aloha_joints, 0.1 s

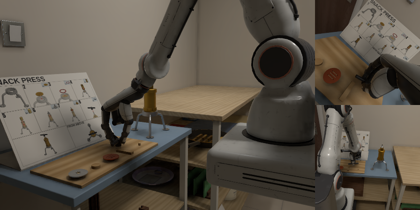R joints 12 20 129 104 14 -128, 583 -49 44, -1 -1 -100, 99 14 -1, 12, tips 21 50 176, 34 82 178, 9 84 178, -14 57 87, -30 57 79. Torso joints 508. Base. Camera 14 710 324, 47 -87 -17, -88 -47 0
[0.216, 0.349, 2.248, 1.819, 0.247, -2.242, 0.09, 0.021, 0.050, 0.176, 0.034, 0.082, 0.178, 0.009, 0.084, 0.178, -0.014, 0.057, 0.087, -0.030, 0.057, 0.079, 0.508, 0.000, 0.000, 0.000]

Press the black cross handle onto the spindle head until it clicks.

[0.215, 0.294, 2.245, 1.555, 0.234, -1.964, 0.00, 0.024, 0.071, 0.169, 0.032, 0.071, 0.174, 0.008, 0.073, 0.173, -0.015, 0.058, 0.083, -0.030, 0.058, 0.076, 0.508, 0.000, 0.000, 0.000]
